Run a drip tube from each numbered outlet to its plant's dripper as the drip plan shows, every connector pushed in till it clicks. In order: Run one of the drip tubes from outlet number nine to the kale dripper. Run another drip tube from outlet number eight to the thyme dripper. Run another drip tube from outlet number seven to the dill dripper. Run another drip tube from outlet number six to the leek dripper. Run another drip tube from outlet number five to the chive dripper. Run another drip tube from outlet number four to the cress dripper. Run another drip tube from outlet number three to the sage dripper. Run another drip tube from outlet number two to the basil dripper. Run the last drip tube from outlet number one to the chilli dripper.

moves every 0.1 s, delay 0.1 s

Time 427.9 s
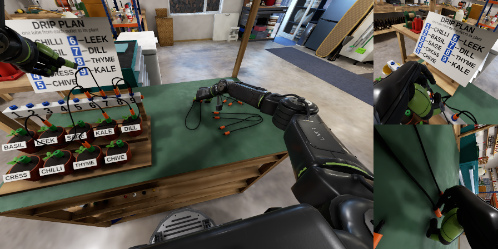C548 R527625409510584553402500518013t517526606i517567608m506543574r490541566l479539559e582567317 L409543349527572564592500462011t517471606i517435607m506456574r490460566l478461560e374536253

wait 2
R501501499t500503500i500497500
R501502499t500505500i500495500
hold
Ri500495500
Rt500502500i500495500
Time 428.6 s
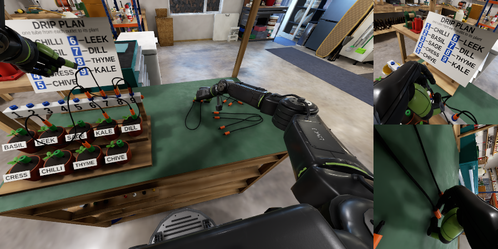C548 R527625409510584553402500518007t517531606i518563607m506543574r490541566l479539559e582567317 L409543349527572564592500462011t517471606i517435607m506456574r490460566l478461560e374536253

hold
Rt500502500i500496500
Rt500503500i500496501
Ri500496501
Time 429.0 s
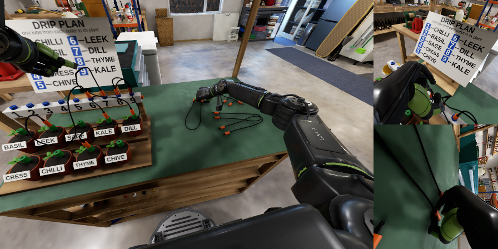C548 R527625409510584553402500518003t517533606i518559607m507543574r490541566l479539559e582567317 L409543349527572564592500462011t517471606i517435607m506456574r490460566l478461560e374536253

Rt501500499i500499499
Rt501503498i501497498m500500498r500500498l500500498
Rt501506496i501494496m500500497r500500497
Rm500500497l500500497
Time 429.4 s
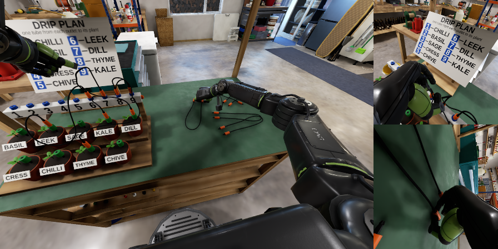C548 R527625409510584553402500519002t517534606i519558607m507543573r490541565l479539558e582567317 L409543349527572564592500462011t517471606i517435607m506456574r490460566l478461560e374536253

Rt501507497i501493497m500500497r500500497
Rt502512494i503488494m500500497r500500497l501501498e498508500
Rt502513493m500500497r500500497l501501498e498515498
Rt502515493i500486493m500500497r500500497l500501498e497517498
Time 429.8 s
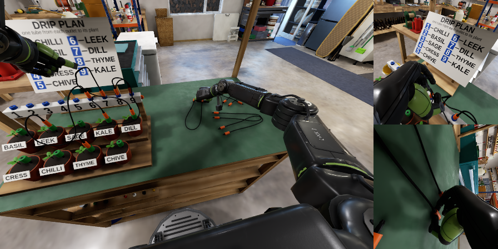C548 R527624409510584553402500519001t518534606i521558607m507543569r490540562l479540556e582568317 L409543349527572564592500462011t517471606i517435607m506456574r490460566l478461560e374536253

R501506497m500500497l500500498e496519497
Rm500500497r500501497l500500498e495520496
Rt505514493m500500497l500501498e494519496
Re493518497
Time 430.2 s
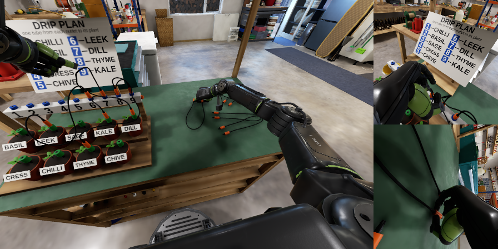C548 R527624409509585553402499518000t516535606i520557607m507543565r490541558l479540553e581575316 L409543349527572564592500462011t517471606i517435607m506456574r490460566l478461560e374536254

Rm500501499r499501499l500501499e492518496
Re491517496
Re489517497
R501502499m500501499r500501499e489516497 Lt499506500i499494500
